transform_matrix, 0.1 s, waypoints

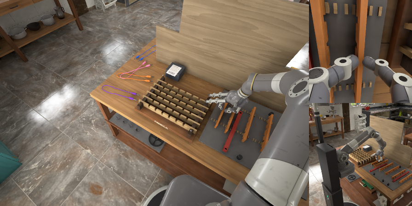R 704 59 59, 1 19 -98, 7 98 19, 5, tips 0 -15 176, 30 120 161, 0 13 177, -30 120 161. Base. Camera 5 192 872, 52 29 -81, 48 -88 0
matrix: -0.997 0.071 0.009 0.704 0.071 0.980 0.188 0.059 0.005 0.188 -0.982 0.059; gripper: 0.005; thumb: 0.000 -0.015 0.176; index: 0.030 0.120 0.161; middle: 0.000 0.013 0.177; ring: -0.030 0.120 0.161
base: 0.000 0.000 0.000

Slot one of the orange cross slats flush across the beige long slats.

matrix: -0.997 0.082 0.015 0.704 0.083 0.979 0.187 0.059 0.000 0.188 -0.982 0.079; gripper: 0.000; thumb: 0.000 -0.001 0.170; index: 0.030 0.108 0.169; middle: 0.000 -0.007 0.168; ring: -0.030 0.106 0.170
base: 0.001 0.000 0.001
